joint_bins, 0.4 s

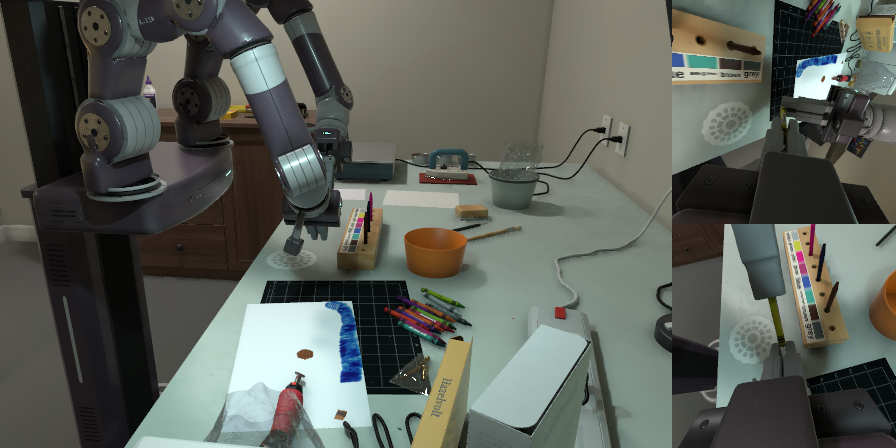R joints 13 11 56 91 59 54 -151, 380 -102 88, 0 71 -70, 100 0 -1, 7. L joints -12 14 34 107 77 45 -54, 380 -40 141, 0 -71 -70, 0 -70 71, 8. Torso joints 619. Base. Camera 539 -1031 442, -13 93 -34, 99 13 -1

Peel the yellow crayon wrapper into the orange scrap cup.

128 128 128 128 128 128 128 16 131 126 126 130 123 130 131 18 128 128 128 128
